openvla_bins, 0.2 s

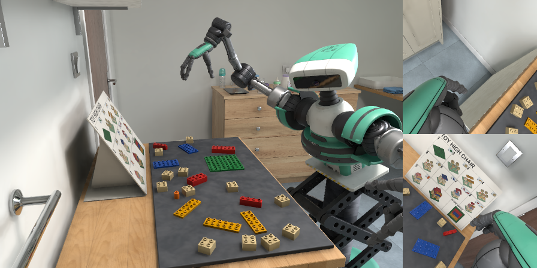R -11 -235 1296, 0 94 33, -94 12 -33, 96, tips 15 -12 123, 21 106 124, 4 106 125, -13 107 122, -28 104 102. L 326 150 608, -45 42 79, 27 -78 57, 72, tips 15 12 123, 15 -105 124, 6 -43 74, -10 -40 66, -21 -39 60. Base. Camera 513, -1 -95 -32

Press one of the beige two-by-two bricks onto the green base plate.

128 128 128 128 128 128 255 128 128 128 128 128 128 128 128 128 128 128 128 128 128 128 83 146 142 150 109 105 190 128 128 128 128 128 128 128 128 128 128 128 128 128 128 128 128 128 128
